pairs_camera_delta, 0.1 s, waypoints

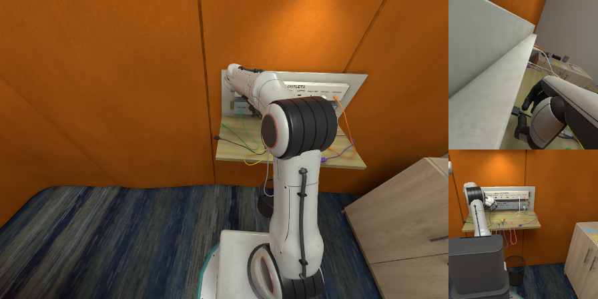R 204 -177 810, 9 44 90, 98 10 -15, 2, tips 24 50 154, 26 84 157, 9 62 100, -14 57 93, -30 56 83. Base. Camera 1418, 0 -67 -74

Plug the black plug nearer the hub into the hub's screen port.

position x=+0 y=+0 z=-3 rotation rx=-0.4 ry=+0.1 rz=+0.3 grip=+2 thumb thumb_x=+0 thumb_y=-2 thumb_z=+1 index index_x=+0 index_y=+1 index_z=+0 middle middle_x=+0 middle_y=+0 middle_z=+3 ring ring_x=+0 ring_y=+0 ring_z=+1 little little_x=+0 little_y=+0 little_z=+1 | base forward=+0 left=+0 turn_left=+0.0
